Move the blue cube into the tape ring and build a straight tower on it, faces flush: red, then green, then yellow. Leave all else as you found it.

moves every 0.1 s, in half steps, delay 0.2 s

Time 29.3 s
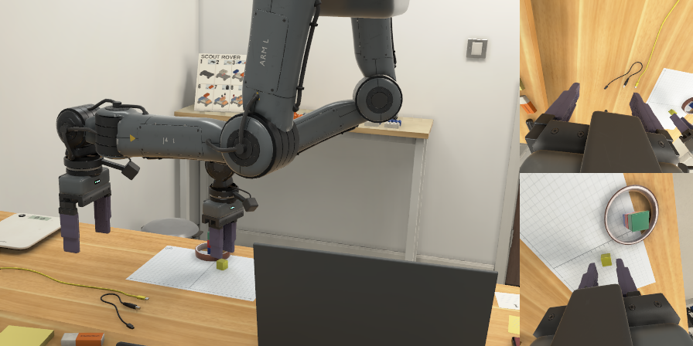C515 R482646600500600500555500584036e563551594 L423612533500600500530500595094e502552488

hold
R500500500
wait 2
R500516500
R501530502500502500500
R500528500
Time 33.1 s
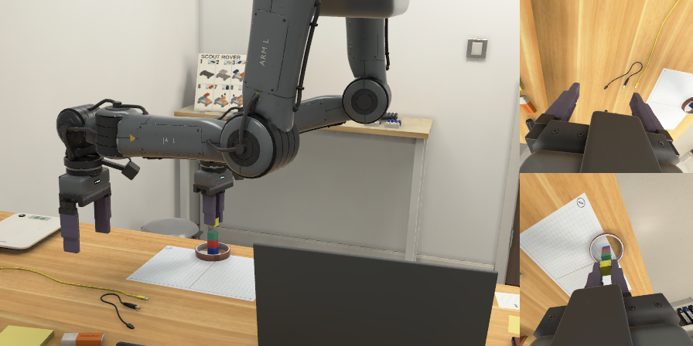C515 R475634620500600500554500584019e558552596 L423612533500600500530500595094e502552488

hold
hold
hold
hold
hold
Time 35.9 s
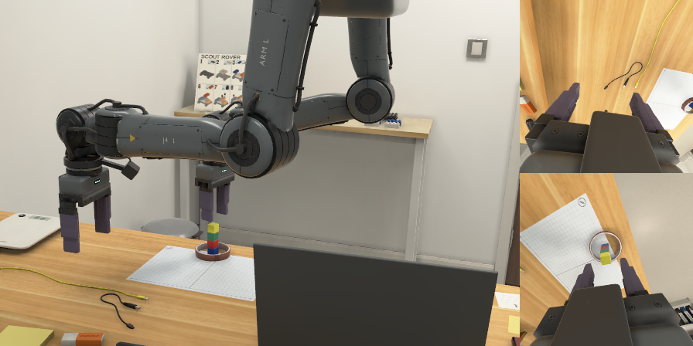C515 R476628620500600500553500585050e561552596 L423612533500600500530500595094e502552488

R533454492
R521462495
R512472496
R504484499
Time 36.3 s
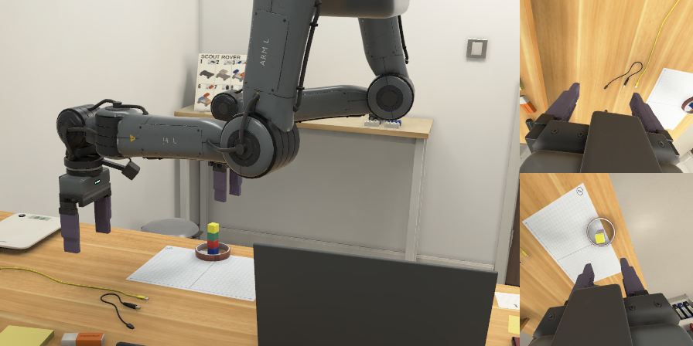C515 R484616618500600500553500585050e571549595 L423612533500600500530500595094e502552488

hold
hold
hold
hold
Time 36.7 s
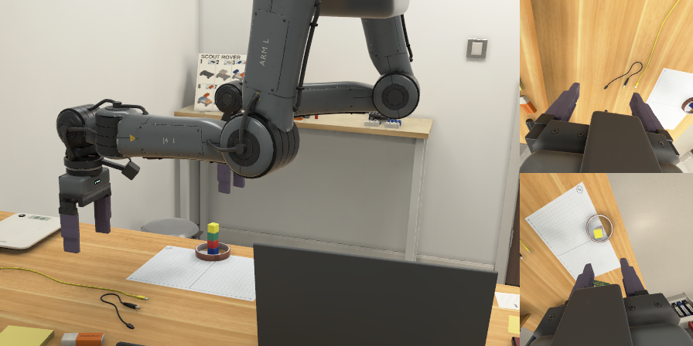C515 R486612617500600500553500585050e573549595 L423612533500600500530500595094e502552488

hold
hold
hold
hold
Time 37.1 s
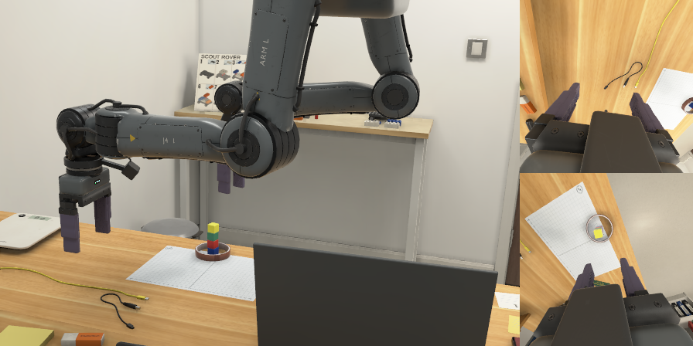C515 R486612617500600500553500585050e573549595 L423612533500600500530500595094e502552488

hold
hold
hold
hold
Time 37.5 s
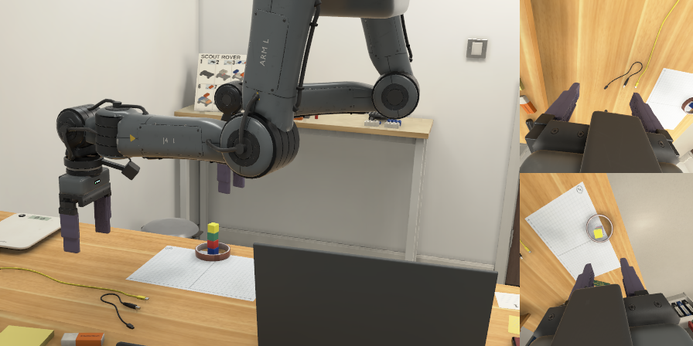C515 R486612617500600500553500585050e573549595 L423612533500600500530500595094e502552488

done
